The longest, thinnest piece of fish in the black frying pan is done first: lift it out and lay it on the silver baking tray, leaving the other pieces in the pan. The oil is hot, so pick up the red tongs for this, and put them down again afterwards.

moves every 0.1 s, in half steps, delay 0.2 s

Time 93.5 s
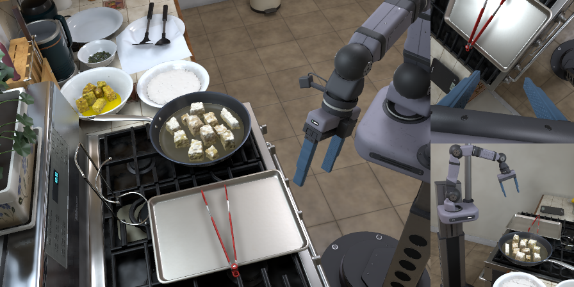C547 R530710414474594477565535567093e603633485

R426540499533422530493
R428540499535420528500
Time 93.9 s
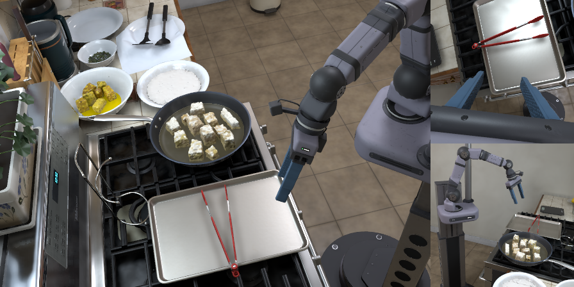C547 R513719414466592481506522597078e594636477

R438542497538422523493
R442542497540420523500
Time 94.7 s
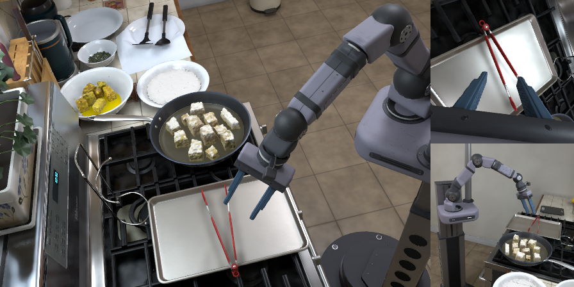C547 R488738413456589488414462534063e576646465

R480528498527452509500
R490516497515470506500
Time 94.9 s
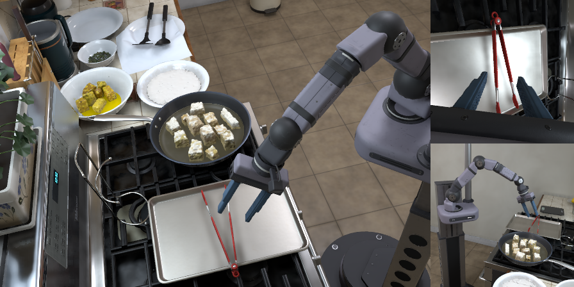C547 R484742412454588489411454503063e573648463

R496506500506488503500
hold
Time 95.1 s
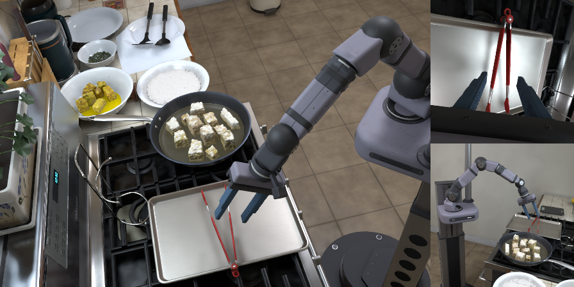C547 R482745412453588489413452485063e571650462

hold
R498502500500502498497
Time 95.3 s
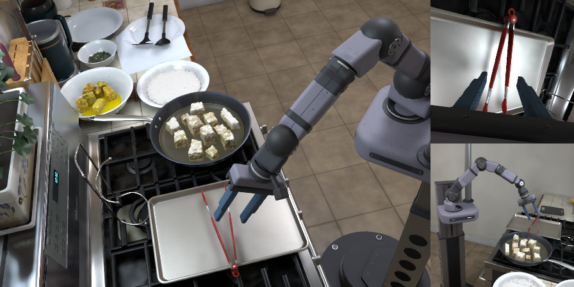C547 R482745412453588489414452481063e571651462

R492512501503502490500
R486524500506502481500
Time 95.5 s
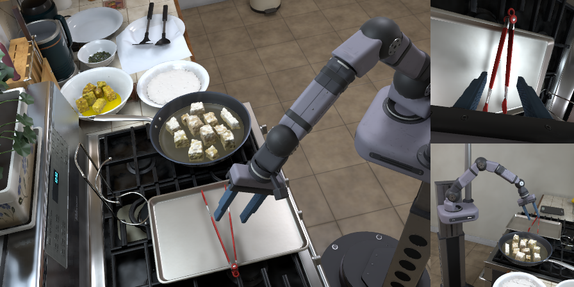C547 R482745412453588489414452482063e571651462

R480534498507500475500
R480536498505500474500
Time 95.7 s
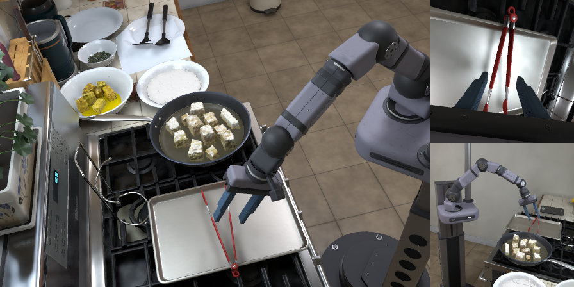C547 R481747412457590491412457482060e569653461

R486532498504500482500
R492526499501500492497
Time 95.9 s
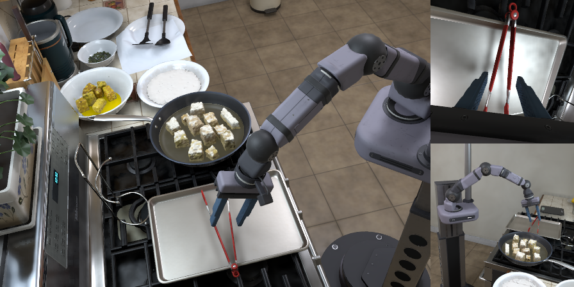C547 R479751412467594494408466481060e563659458

R496518498
R496512500500500500500
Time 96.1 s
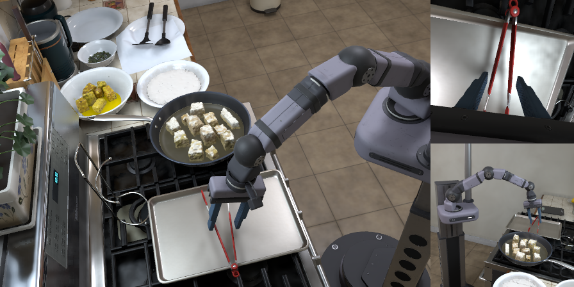C547 R477754411472596495406472480060e559665457

hold
R498502500
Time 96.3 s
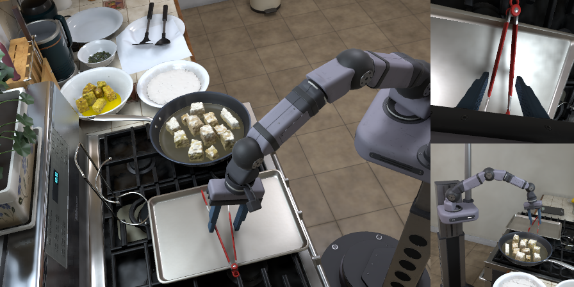C547 R477756411473596495406472480057e557667456

R500500500500500500460
R500500500500500500460
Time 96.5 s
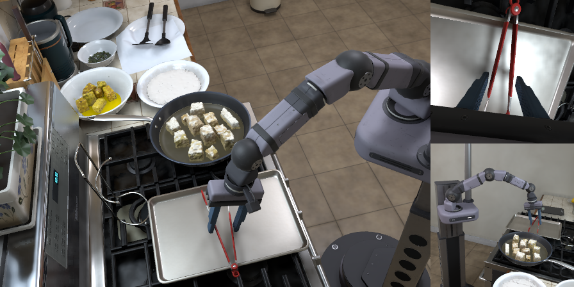C547 R477756411473596495406472480057e557667456

R500502500500500500490
R500500500500500500490
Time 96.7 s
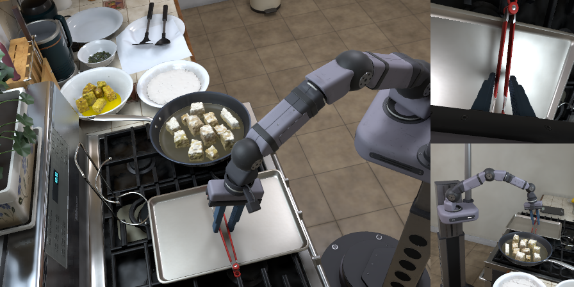C547 R477756411473596495406472480020e557667456

R500500500500500500490
R500500500500500500490
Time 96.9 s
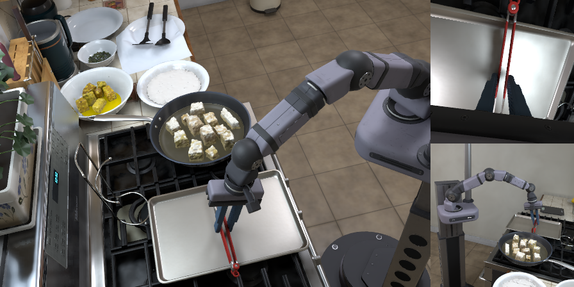C547 R477756411473596495406472480021e557667456

R500500500500500500490
hold
hold
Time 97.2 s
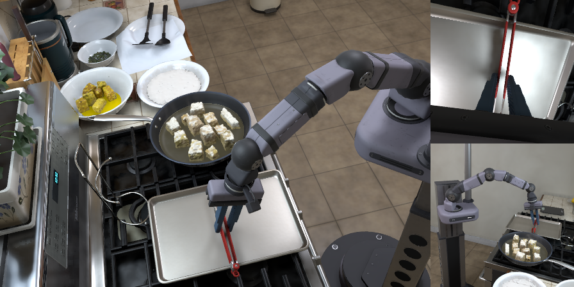C547 R477756411473596495406472480021e557667456

R500500500500500500494
hold
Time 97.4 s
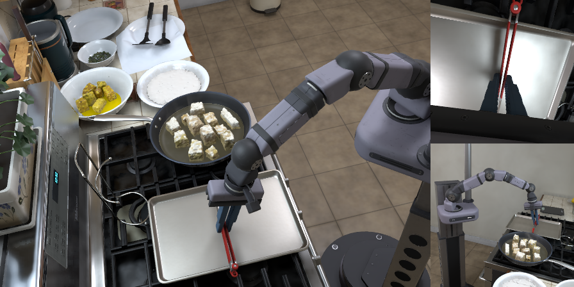C547 R477756411473596495406473480013e557667456

hold
hold
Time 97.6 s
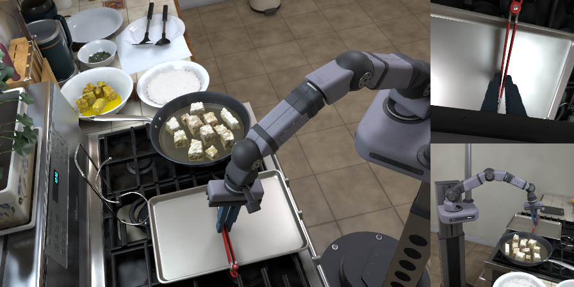C547 R477757411473596495406473480012e557667456

hold
R502474504498500504500
R503446510495498507500
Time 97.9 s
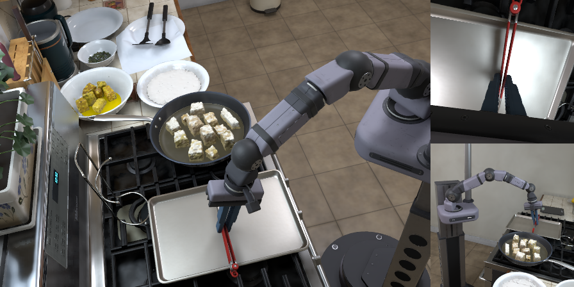C547 R477757411473596495406473480011e557667456

R506422517495496511500
R509416523495496511500
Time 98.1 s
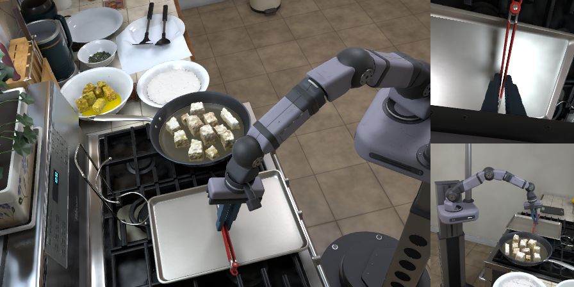C547 R477753412471596493406470481011e558666457

R510418535493496509500
R512426552491496507500
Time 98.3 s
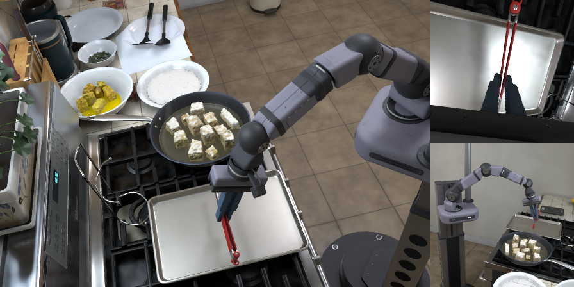C547 R478744414467594491408466480011e562659460

R514446572491494505500
R516468588492490501500
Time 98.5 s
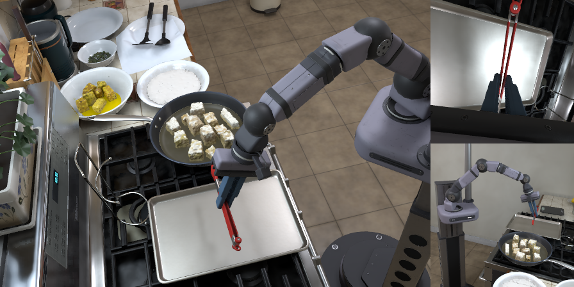C547 R479736418464592487410462479011e566652464

R517488597490488497500
R516496603493490495500
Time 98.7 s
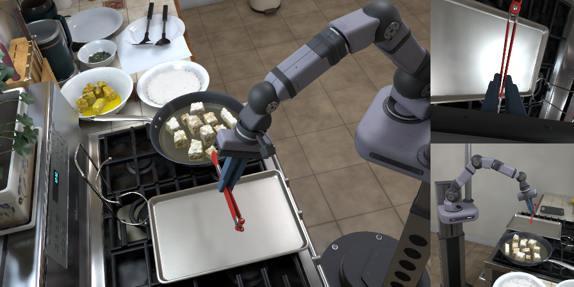C547 R480730427463591483411459478011e572646471

R516500605495488491500
R518500603498486486500
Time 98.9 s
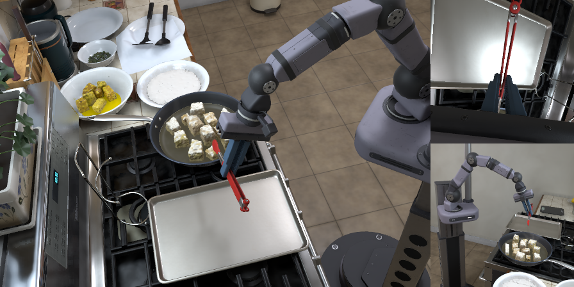C547 R482730438465591477412460476011e575642477

R520502605500486480500
R522502605501486478500
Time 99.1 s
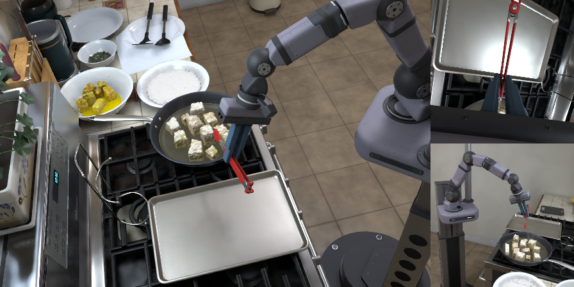C547 R484729449469592474411462472011e577641483

R524502606503484474500
R523502608506484470500
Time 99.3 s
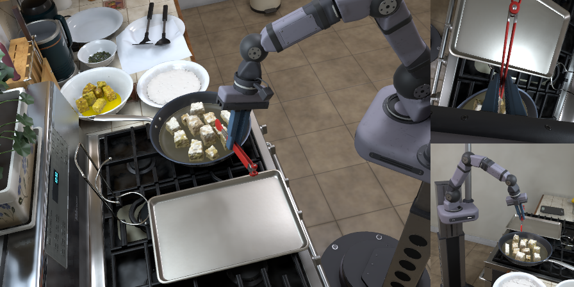C547 R486729461478593472410469468011e576641487

R522502605508484469500
R522502599508484471523
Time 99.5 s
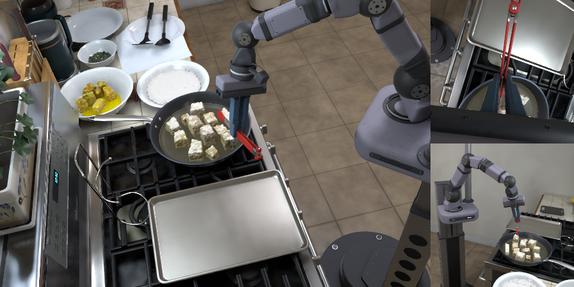C547 R489729472489595472410478462011e572643491

R518502583505488476500
R513502560504492484500
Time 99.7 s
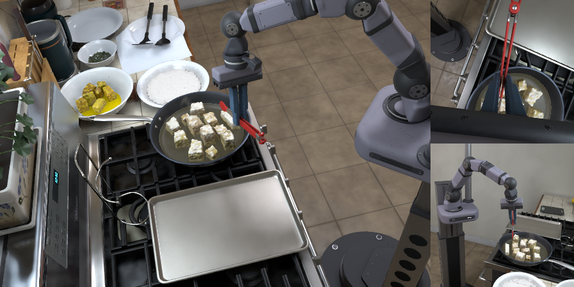C547 R492729484502596473411490456014e567646495

R508500531503496492500
hold
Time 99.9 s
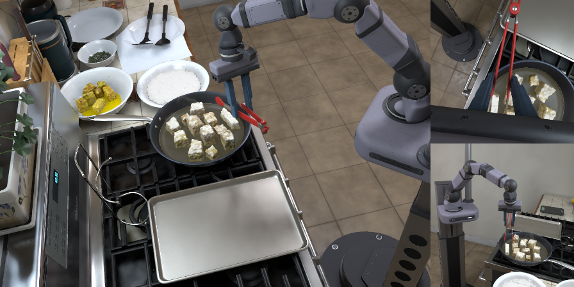C547 R493730492511596475412497452035e562650498

hold
hold
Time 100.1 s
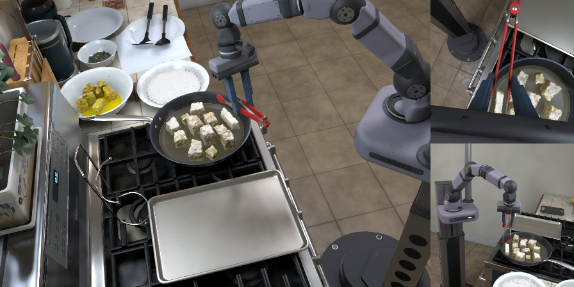C547 R494730495513596475413499451035e560652499

hold
hold
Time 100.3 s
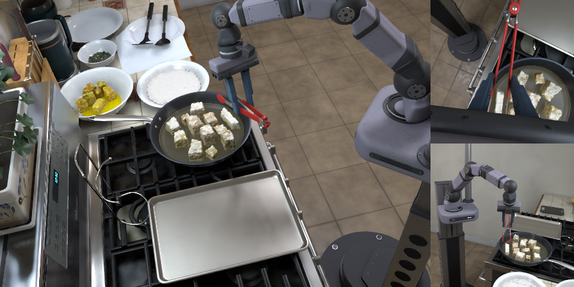C547 R494730495513596476413499451035e560652499

R499508494491498495500
R499518490483494488500
R497528492480494485500
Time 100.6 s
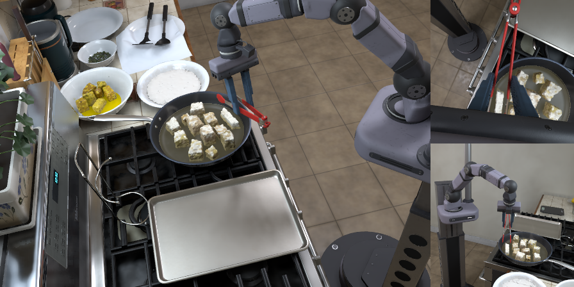C547 R494730495513596476413499451035e560652499

R497528494479496487500
R500526496483500490500
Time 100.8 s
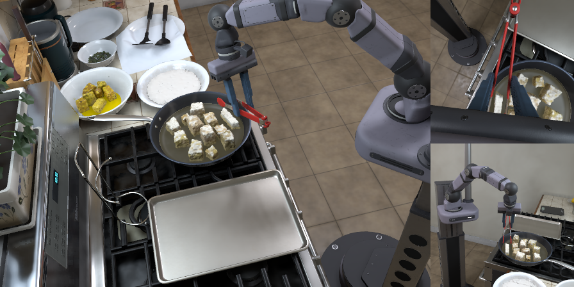C547 R494731493518594470414500450035e556656501

R500522500487500492500
R500516502
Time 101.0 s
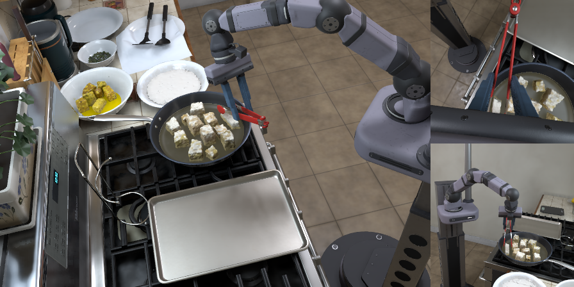C547 R494735493523590463415500448035e552661503

R500512500
hold
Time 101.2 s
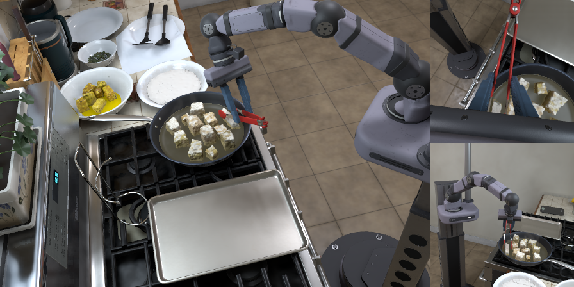C547 R494737493525587458415500448035e549665505

R500502500500500500500
hold
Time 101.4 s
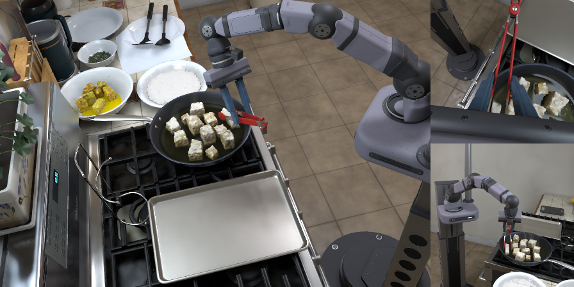C547 R494739493526587458415500448035e549666505

R500500502500500500490
R500498500500500500490
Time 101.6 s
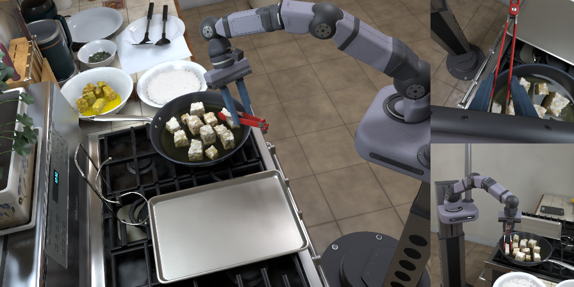C547 R494739492526587458415500448035e549666505

R500498500500500500493
hold
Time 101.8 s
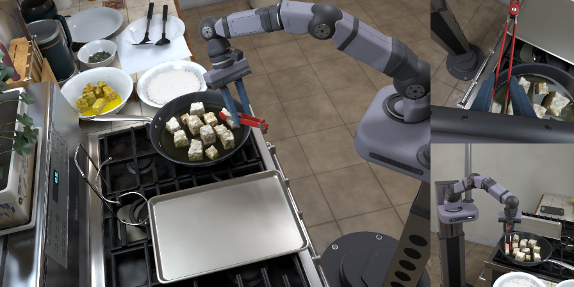C547 R494739493526587458415500448027e549666505

R500492500
R500480500502500502500
